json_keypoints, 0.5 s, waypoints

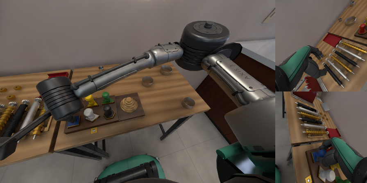R 364 165 58, 2 1 -100, 70 71 2, 11, tips 15 32 124, 24 57 125, 6 59 124, -10 43 56, -22 42 51. L 415 473 204, 0 0 -100, -94 35 0, 42, tips 15 -18 124, 24 -76 125, 7 -75 125, -10 -41 66, -22 -39 59. Base. Camera 168 -24 398, 60 -21 -77, -26 -96 5
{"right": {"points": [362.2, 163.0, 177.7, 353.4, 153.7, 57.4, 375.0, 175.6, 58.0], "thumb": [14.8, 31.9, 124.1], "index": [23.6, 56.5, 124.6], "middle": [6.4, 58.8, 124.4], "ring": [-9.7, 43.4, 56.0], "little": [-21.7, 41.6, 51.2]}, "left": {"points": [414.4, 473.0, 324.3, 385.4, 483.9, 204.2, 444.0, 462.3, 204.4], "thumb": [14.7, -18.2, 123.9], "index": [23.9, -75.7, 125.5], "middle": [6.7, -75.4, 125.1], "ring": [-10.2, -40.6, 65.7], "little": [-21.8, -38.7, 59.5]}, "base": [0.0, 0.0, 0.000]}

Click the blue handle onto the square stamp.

{"right": {"points": [363.8, 163.3, 178.3, 357.6, 156.3, 58.3, 371.7, 170.5, 58.4], "thumb": [17.9, 56.4, 115.0], "index": [21.6, 45.6, 120.0], "middle": [5.6, 46.4, 119.1], "ring": [-9.8, 43.6, 55.6], "little": [-20.9, 40.8, 51.9]}, "left": {"points": [416.3, 474.0, 323.2, 387.3, 484.8, 203.2, 445.6, 463.3, 203.2], "thumb": [14.8, -18.9, 124.0], "index": [23.9, -75.4, 125.1], "middle": [6.7, -75.5, 125.0], "ring": [-10.3, -40.7, 65.4], "little": [-21.5, -38.6, 59.5]}}
